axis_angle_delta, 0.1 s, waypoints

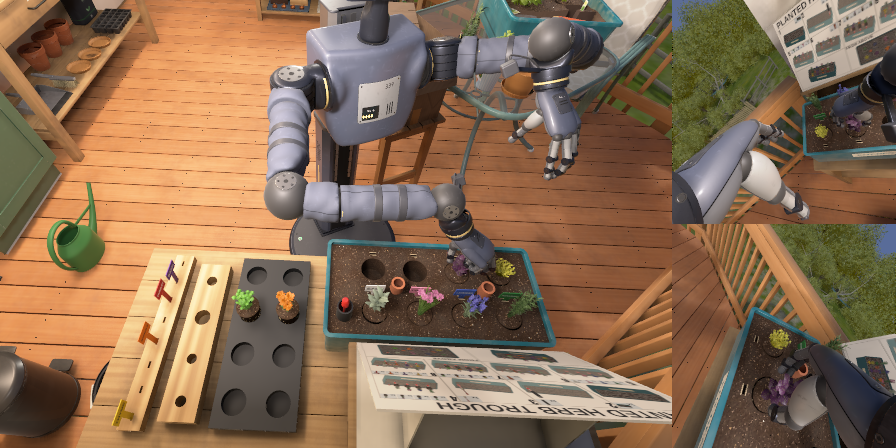R 578 12 980, 1 -3 -100, 70 71 -1, 47, tips 14 15 124, 24 76 125, 6 79 125, -10 42 57, -22 41 52. L 484 169 1191, 0 0 -100, -100 0 0, 96, tips 15 12 123, 21 -106 124, 4 -106 125, -13 -107 122, -28 -104 102. Base. Camera 805 -456 1699, -51 26 -82, 41 91 4

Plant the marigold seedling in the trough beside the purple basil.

right position: 0.0 0.0 0.0; gripper: 5.1; thumb: 0.1 -0.2 0.0; index: 0.0 0.4 0.0; middle: 0.0 0.1 0.0; ring: 0.0 -0.2 0.5; little: 0.1 -0.1 0.4
left position: 0.0 0.0 0.0
base: 0.0 0.0 0.0
